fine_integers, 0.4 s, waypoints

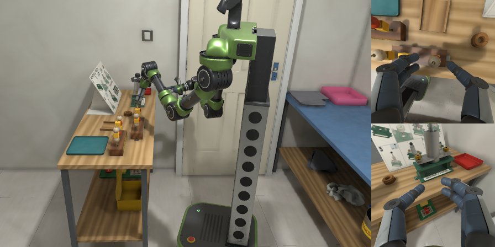R 503 -555 121, 93 -14 -34, -15 -99 0, 32, tips 0 -26 146, 12 24 147, -12 24 147. L 581 -210 174, 28 20 -94, 25 -96 -13, 55, tips 0 37 146, 12 -35 147, -12 -35 147. Base. Camera -45 1581 904, 16 -89 -42, -98 -20 4
50253,-55519,12066,24991,-1835,17466,3213,0,-2558,14591,1152,2352,14688,-1152,2378,14662,58116,-20972,17367,-29217,-3485,-4542,5455,0,3654,14560,1152,-3514,14705,-1151,-3508,14689,0,0,0

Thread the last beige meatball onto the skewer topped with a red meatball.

50231,-55516,12079,24995,-1837,17461,3216,0,-2564,14587,1151,2362,14683,-1152,2388,14657,55939,-21618,25592,-29086,-3670,-7971,5615,0,3727,14560,1152,-3610,14706,-1151,-3603,14690,-1,-1,-3
